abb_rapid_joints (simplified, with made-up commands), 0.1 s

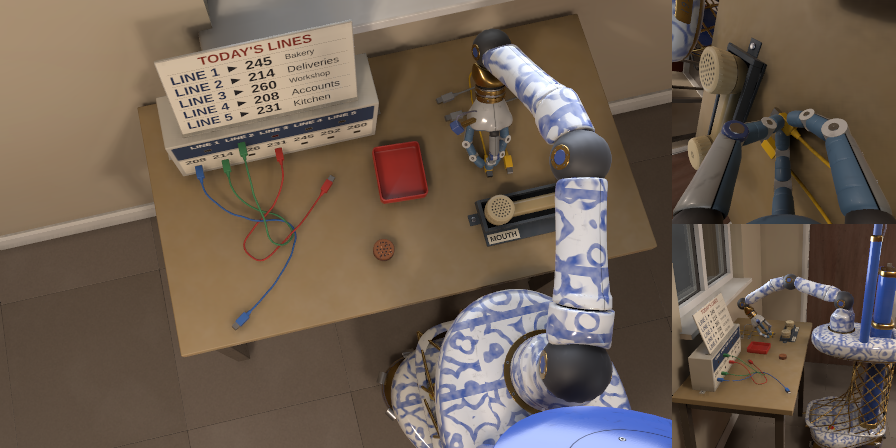R joints 18 72 30 57 -23 98 15, 505 -32 17, -65 6 -76, 75 -8 -65, 8, tips 0 -8 145, 13 5 146, -13 6 146. Torso joints 516. Base. Camera 76 387 1510, 24 -5 -97, -23 -97 -1
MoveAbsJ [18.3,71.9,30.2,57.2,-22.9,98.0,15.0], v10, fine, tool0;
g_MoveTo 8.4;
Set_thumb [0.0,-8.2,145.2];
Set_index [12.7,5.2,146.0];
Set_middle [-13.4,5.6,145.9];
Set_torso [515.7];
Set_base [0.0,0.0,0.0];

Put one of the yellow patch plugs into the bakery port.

MoveAbsJ [18.4,71.3,30.2,56.7,-22.2,98.8,15.5], v30, fine, tool0;
g_MoveTo 0.0;
Set_thumb [0.0,-0.5,141.7];
Set_index [-2.3,-0.3,138.5];
Set_middle [1.6,0.1,138.4];
Set_base [0.0,-0.2,0.0];
